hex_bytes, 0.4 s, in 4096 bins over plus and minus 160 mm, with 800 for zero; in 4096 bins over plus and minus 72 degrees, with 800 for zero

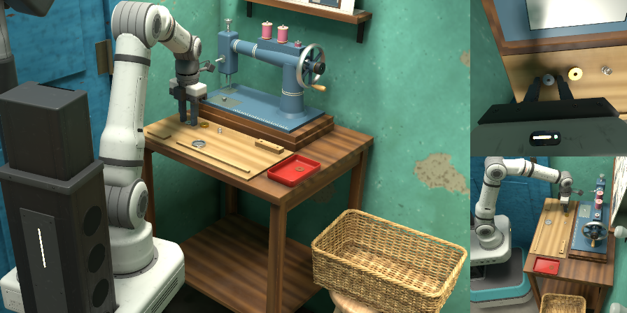R -131 771 1715, 0 100 1, 76 1 -65, 34. Base. Camera 793, 0 46 89, 100 -1 0

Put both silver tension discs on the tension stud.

8007FF816800800800B7E800800800
